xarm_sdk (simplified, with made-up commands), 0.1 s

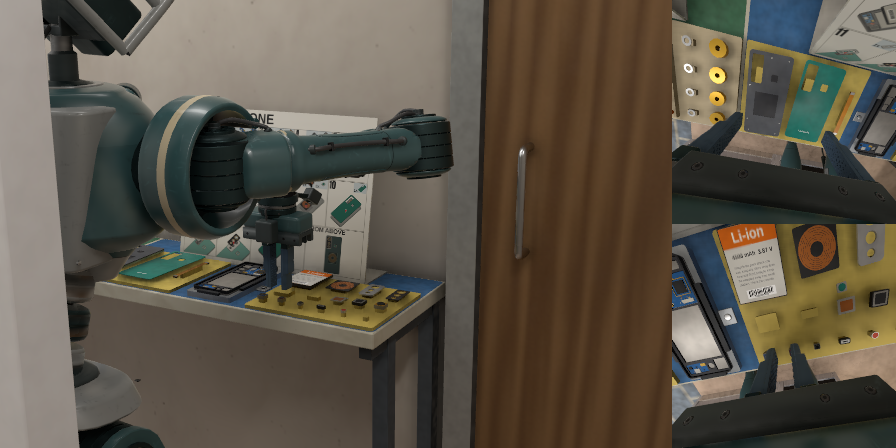R 381 -101 45, 0 0 -100, 1 -100 0, 19. L 426 261 118, 0 0 -100, 1 -100 0, 110. Base. Camera -867 -924 527, 84 48 -25, 49 -87 -1
right.set_servo_cartesian([381.3, -100.8, 45.0, -179.8, -0.2, 0.7])
right.set_gripper_position(150)
left.set_servo_cartesian([425.7, 260.8, 117.9, -179.9, -0.2, 0.3])
left.set_gripper_position(850)
base.move(0.0, 0.0, 0.0)

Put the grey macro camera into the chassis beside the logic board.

right.set_servo_cartesian([373.5, -108.6, 40.0, -180.0, 0.0, 0.6])
left.set_servo_cartesian([426.0, 260.4, 118.3, -179.8, -0.3, 0.3])
base.move(-0.1, 0.2, 0.0)
